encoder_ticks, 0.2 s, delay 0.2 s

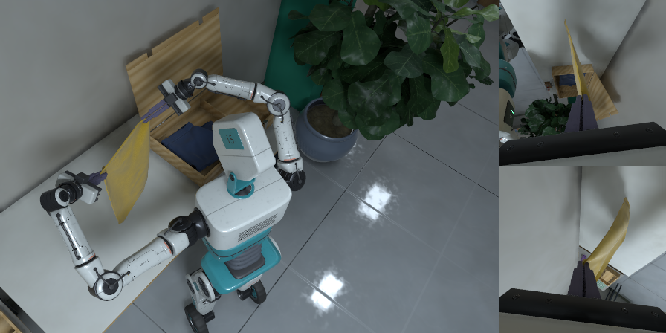R joints 143 5 -117 68 -8 50 104, 476 175 1331, 16 77 -61, -82 -24 -52, 3. L joints 63 107 -24 96 144 -91 133, 342 405 1285, 48 -63 -61, 83 54 10, 3. Torso joints 376. Base. Camera -505 532 2528, 42 -40 -82, -54 -83 13
3676,2108,713,2823,1959,2616,3229,3,2766,3260,1773,3136,3685,1013,3567,3,376,0,0,2048

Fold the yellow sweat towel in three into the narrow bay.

3692,2126,697,2815,1948,2638,3236,0,2426,3257,2143,3125,3607,1022,3579,0,375,0,0,2048
